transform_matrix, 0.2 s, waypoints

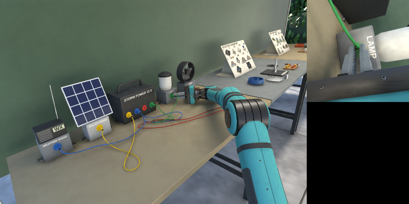R 728 -791 52, 93 36 -6, 7 -1 100, 9. Camera 216 217 500, 52 -76 -39, -84 -53 -9
matrix: -0.361 0.069 0.930 0.728 0.932 -0.006 0.362 -0.791 0.030 0.998 -0.062 0.052; gripper: 0.009

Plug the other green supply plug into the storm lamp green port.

matrix: -0.368 0.067 0.927 0.729 0.929 -0.011 0.369 -0.791 0.035 0.998 -0.059 0.051; gripper: 0.020
